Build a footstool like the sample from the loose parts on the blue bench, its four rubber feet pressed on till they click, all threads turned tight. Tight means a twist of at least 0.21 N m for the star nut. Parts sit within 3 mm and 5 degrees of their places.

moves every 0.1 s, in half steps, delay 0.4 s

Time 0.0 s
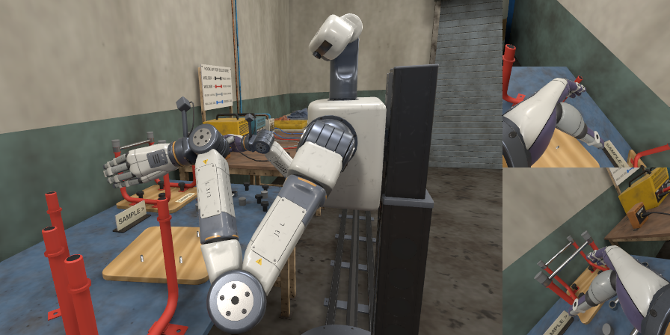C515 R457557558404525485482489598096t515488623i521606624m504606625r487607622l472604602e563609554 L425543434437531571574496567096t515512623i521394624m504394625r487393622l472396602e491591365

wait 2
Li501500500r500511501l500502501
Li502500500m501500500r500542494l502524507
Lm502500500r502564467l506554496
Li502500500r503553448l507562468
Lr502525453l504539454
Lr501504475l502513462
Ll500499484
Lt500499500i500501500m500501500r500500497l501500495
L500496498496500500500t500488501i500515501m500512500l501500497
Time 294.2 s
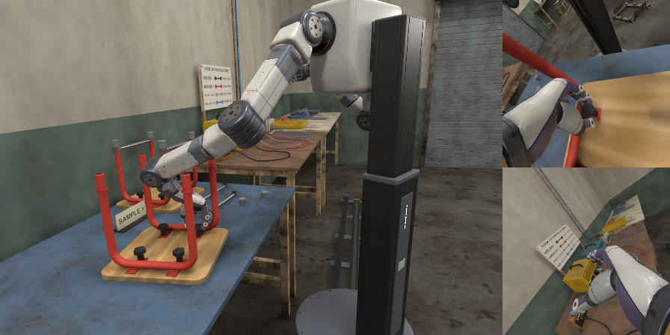C515 R542487659410525535533489594096t515488623i521606624m504606625r487607622l472604602e632539602 L450608480500600501409500459025t516473624i524434625m506432625r490459557l479459552e493524449

L502500498500386500500t500502500m500499500r500501504
L500500498500382500500i500499500r500499504l500500502
L500500498500380502500r500499504e615530474
L500500500500380502500l500500502
L500498500500380502500r500500502
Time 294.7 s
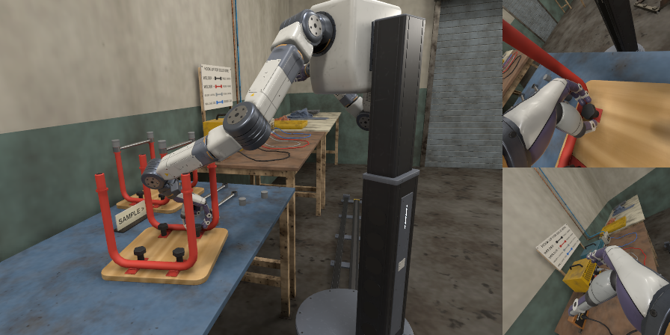C515 R542487659410525535533489594096t515488623i521606624m504606625r487607622l472604602e632539602 L451608480500600500424500435038t515480625i524427625m506426625r490460560l478460555e498526445

L500498500500380502500t500494500i500504500m500505500l501501503
L500498498500382502500e619536542
L498498500500390502500i500504500m500505500
L498498502500428502500t499495500i500504500m500506500
L498500502500466502500t499495500i500504501m500501500e527508516
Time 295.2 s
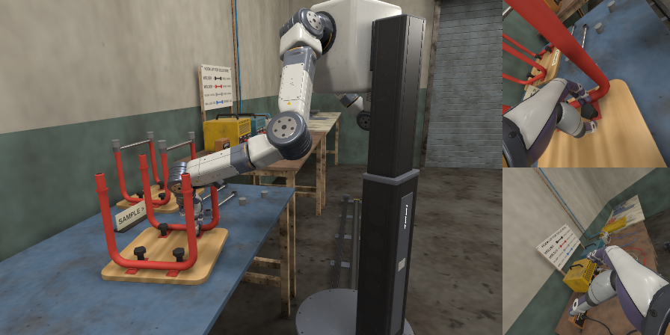C515 R543487659410525535533489594096t515488623i521606624m504606625r487607622l472604602e632539602 L451608480500600499518499402039t515480625i524426625m506426625r490459566l478460557e526532440

L498500498500490502500t500500499i500504500
L500500498500504502500t500500499i500505500m500499499e492488475
L500502500500542500500t500494499i500503499m500505499e457470444
L500502500500580500500t501486497i499506498m500508498r500500497l500499498
L498500498500600500500t501480495i499507497m500510497l501500497e399456441
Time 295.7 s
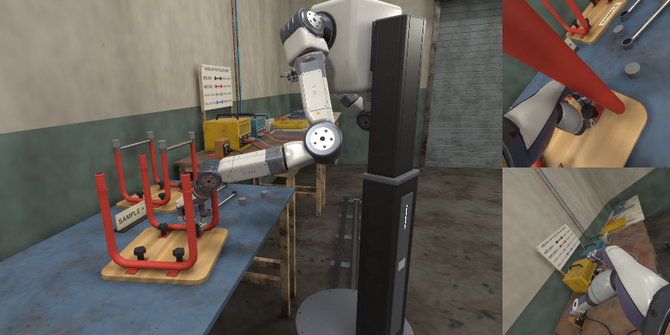C515 R543487659410525535533489594096t515488623i521606624m504606625r487607622l472604602e632539602 L451608480500600500580500440027t515474625i524433626m506431626r490460566l479461560e546539449

L498500498500604500500i499508498
L498500500500606498500m499509497r500500497l501500497
L498500500502598498500
L498498500502564498500r500500497l500500497
Lt499487497i499506499m500507498l500500499
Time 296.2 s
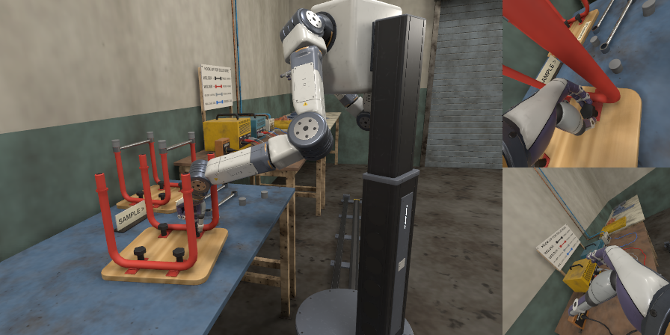C515 R543487659410525535533489594096t515488623i521606624m504606625r487607622l472604602e632540602 L451608480499600499546500411024t516473624i524434625m506432626r490460564l479461558e532531437

L500500500500506500500t500496499i500502499m500502499r500500501l500500501
L500500500500502500500t500501500i500499500m500499500
L500500500500504500500t500503500i500497500m500496500
L498500502500494500500t500505500i500494500m500495500r500500501
L500500502500458500500t499507500i500493500m501493500r500500502l500500502
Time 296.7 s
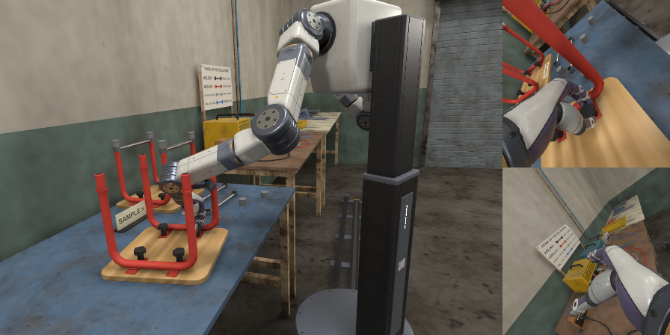C515 R542487659410525535533489594096t515488623i521606624m504606625r487607622l472604602e632539602 L451608480500600500484500401024t516472624i524434626m506433626r491460560l479461554e514527437

L502500500500420500500m501497500
L504500498500398500500t499503500i499498500r499500502
L502498500500394502500t499493500i499506500m500506500r499500503l500500502e607526515
L500500500500394502500t499493500i500506500
L498500500500404502500i500506500m500506500e595542558
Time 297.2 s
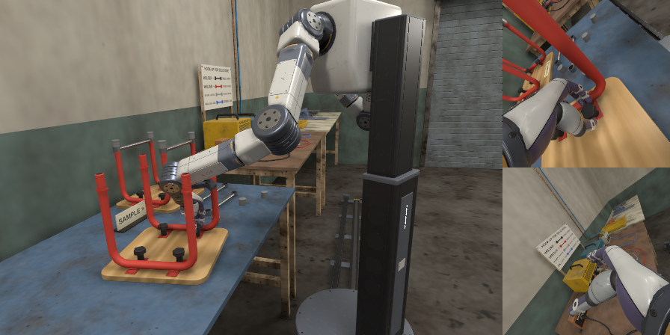C515 R542487659410525535533489594096t515488623i521606624m504606625r487607622l472604602e632539602 L450608480500600500493500400035t516478625i524428626m506427626r491460562l479461556e516527437

L498500500500438502500t500495500i500506500m500506500
Lt501500500i500501500m500506500
Lt501498499i500502499m500502499
Lt502490498i499504499m500504498r500500498l500500499
Lt502483496i499508498m499506497r500500497l501500497
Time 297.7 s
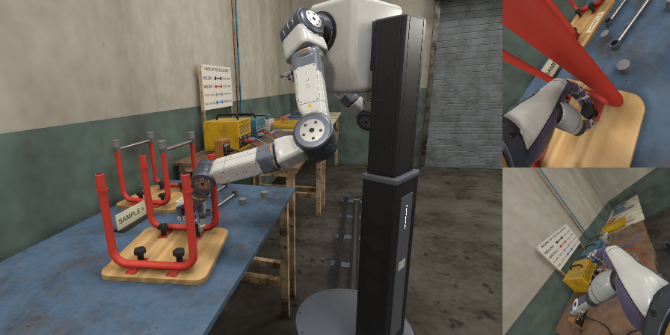C515 R543487659410525535533489594096t515488623i521606624m504606625r487607622l472604602e632539602 L451608480500600500572500431028t515475625i524431626m507431626r490460566l479461559e541535442

Lt502481495i499509498m499508497
L500498500500506500500t502479493i498511497m499510496r500500497
L500500502500542500500t504468487i498517494m499515493r500500497l501500498
L500500502500582500500t505465485i497519493m500517492l500500498e417456437
L500500500500604498500t505463484i498520493m500518492r500500497l500500498
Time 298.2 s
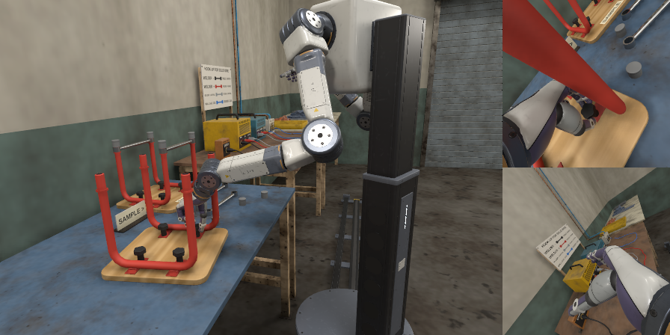C515 R542487659410525535533489594096t515488623i521606624m504606625r487607622l472604602e632539602 L450608480500600500579500439025t515474624i524433626m507433626r490460565l479461558e544537445

L500498500502604498500l500500498
L502498500502580500500r500499497l500499498
L502498500500554500500l500499498
L502498500500540500500
L502500500500538500500r500499498l500499498
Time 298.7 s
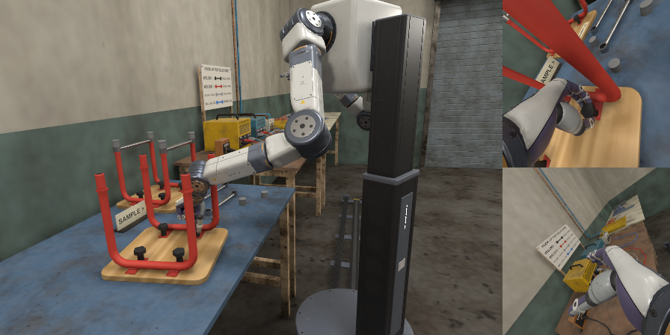C515 R542487659410525535533489594096t515488623i521606624m504606625r487607622l472604602e632539602 L450608480500600499543500410023t514472624i524434625m506434625r490460561l479461555e530530436

L502500500500538500500
L502500502500538498500
L504500500500536498500i496520493m499516493r500498499l500499500
L504502500500536500500
L504502500500538500500
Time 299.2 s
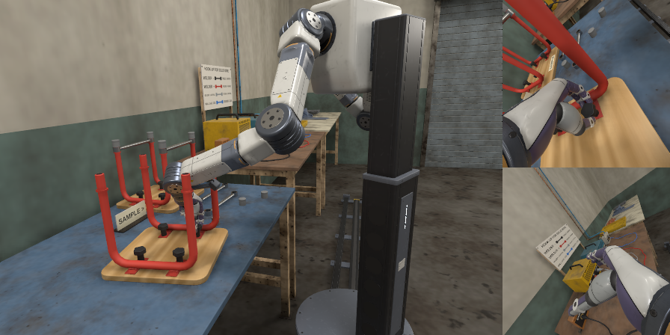C515 R542487659410525535533489594096t515488623i521606624m504606625r487607622l472604602e632539602 L450608480499600500493500400023t515472624i525434625m507434625r490459558l478460552e516526436

L504502500500538500500
L504502498498538500500t499463484m500514494
L504502498498538498500
L504502498498540498500t495464484
L504502498500538500500
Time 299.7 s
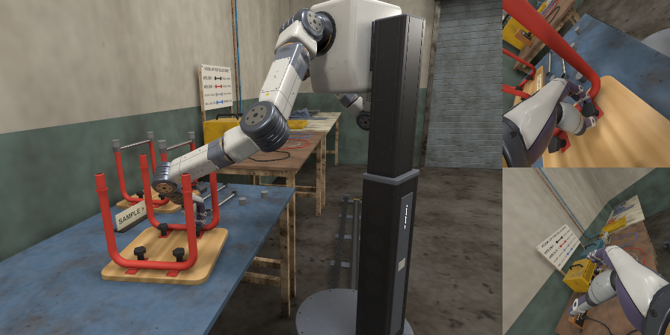C515 R542487659410525535533489594096t515488623i521606624m504606625r487607622l472604602e632539602 L450608480499600501462500407023t519472624i523433625m506436625r490457556l478458551e507525438

L504502498500540500500
L504502498500536500500t493464484
L504502498498524500500
Lt491465484
L504502496
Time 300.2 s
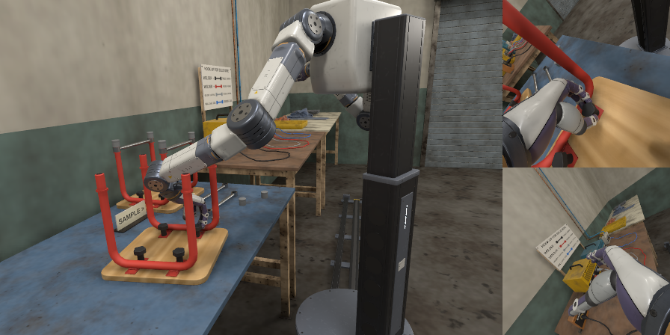C515 R542487659410525535533489594096t515488623i521606624m504606625r487607622l472604602e632539602 L450608480499600501435500424021t521472624i524433625m505437625r490457556l478458551e499523442

Lt489465484
hold
Lt495482494i499511497m501506497
Lt501500500i500501500m500501500
Lt501502500i500498500m500498500
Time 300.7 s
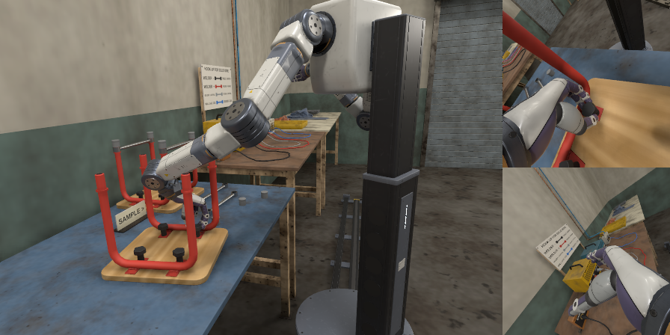C515 R542487659410525535533489594096t515488623i521606624m504606625r487607622l472604602e632539602 L450609481499600501423500436021t522471624i524433625m505437624r490457556l478458551e495523444

Lt500504500i500496500m500496500
Lt497508500i500491500m500490500r500501502l500501501
Lt494509500i500493500m501490500r500503503l501502505
Lt494505500i500497500m502491500r500502506l500501503
Lm501497500r500501504l501501506
L500494502t498499500m501500500r500500503l501501504
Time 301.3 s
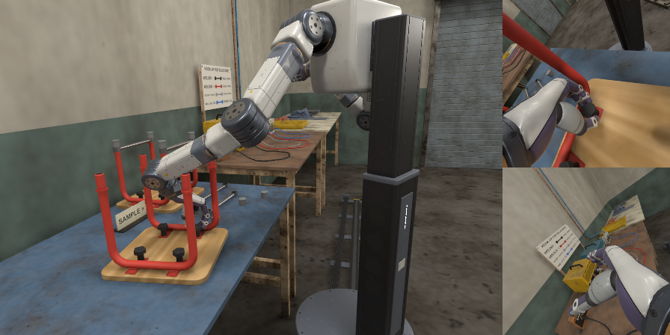C515 R543487659410525535533489594096t515488623i521606624m504606625r487607622l472604602e632539602 L450608480500600501423500436027t522475624i524431626m505434625r490457556l478458551e495523444

L500482502i500501500m500502500r500500502
L500472500r500500502
L500470498t499500500r500500502l500500501
L500476500r500500502l500500501
Lr500500502
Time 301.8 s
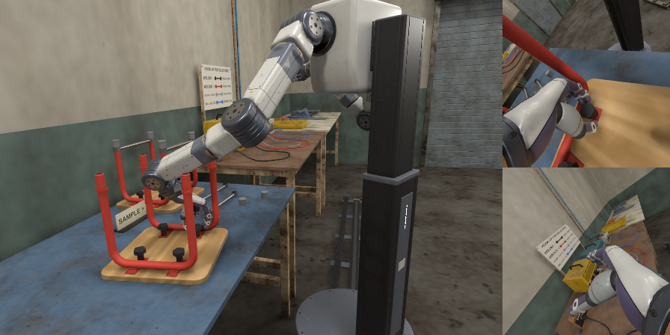C515 R542487659410525535533489594096t515488623i521606624m504606625r487607622l472604602e632539602 L450608480500600500423500437042t516481624i524425626m506424625r490460562l479460557e496523444

hold
L500500500
hold
Lt500496500i500504499m500504500
L498496500500496500500t500491499i499506499m500504499l500500499
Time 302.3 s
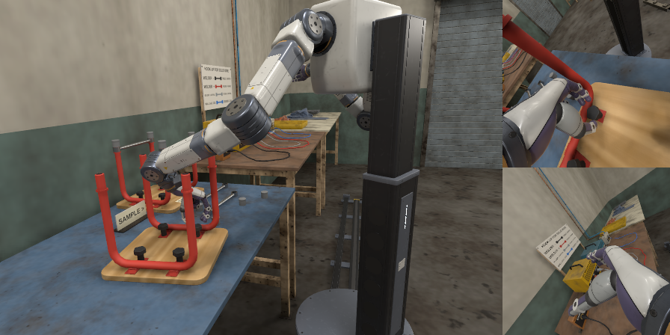C515 R543487659410525535533489594096t515488623i521606624m504606625r487607622l472604602e632539602 L450603480499600500423500437040t515481624i524426626m506426625r490460565l479461559e496520441

L496492502500490500500t500496500i500504500m500503500l500500501
L489478507502480500500t501489498i499506499m500505499r500500499l500500499
L483464513504470502500t500502501i500499501m500499501r500500501l500500501
L474448520504462504500m500500501
L472438526503460506500m500498501
L467428533503458506500i500499500
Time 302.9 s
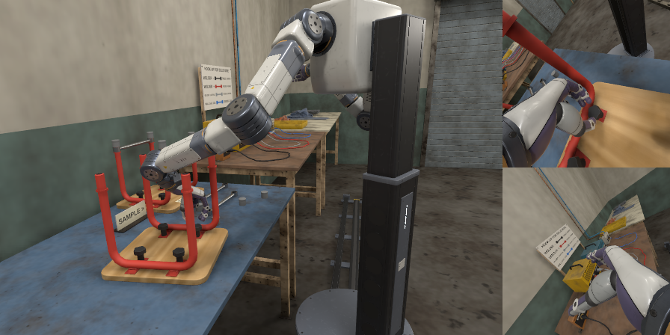C515 R543487659410525535533489594096t515488623i521606624m504606625r487607622l472604602e632539602 L450601480499600500426500433030t515475624i524430625m506429625r490460565l479461559e497520440

L467424537505458506500t500501500
L466424541505460506500
L470422546505460506500
L473420552503460506500
L479418558503460506500
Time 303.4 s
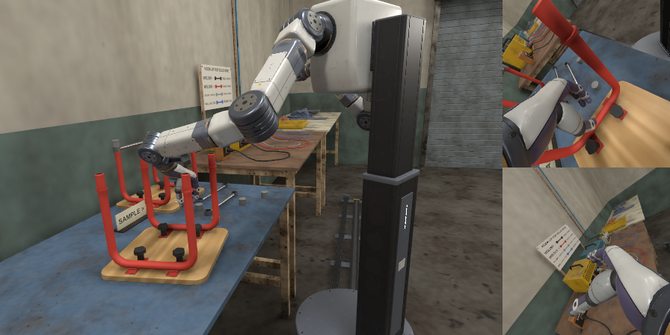C515 R543487659410525535533489594096t515488623i521606624m504606625r487607622l472604602e632539602 L442586487495600502452499412032t515476625i523430626m506430625r490460566l478461560e501518435

L486420567503458508500
L497424576503458508500
L514430588501458508500
L526440595499460508500
L539458602499460506500e489528533
